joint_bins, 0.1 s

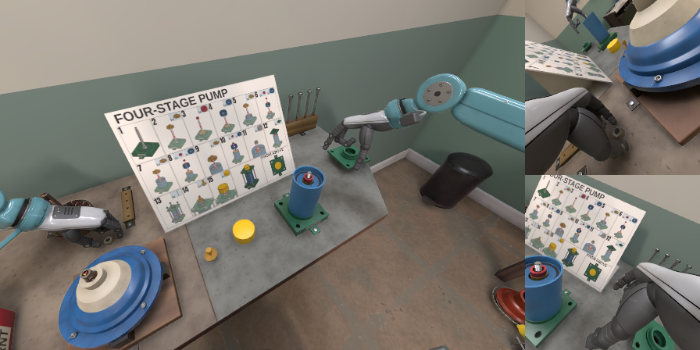R joints 86 70 -71 98 103 -57 3, 538 -301 141, -14 31 -94, 91 42 0, 60, tips 16 -4 125, 15 98 126, 6 44 74. L joints 86 70 -92 95 117 -52 -63, 485 318 15, 1 0 -100, -29 96 0, 18, tips 15 -24 124, 16 -71 125, 6 -43 74. Torso joints 227. Base. Camera 181 -16 482, 68 -14 -72, -20 -98 0

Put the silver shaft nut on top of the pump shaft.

128 128 128 128 128 128 128 157 128 128 128 128 128 128 128 128 128 128 128 128 128 128 128 128 38 128 126 128 128 130 128 128 128 128 128 128 128 128
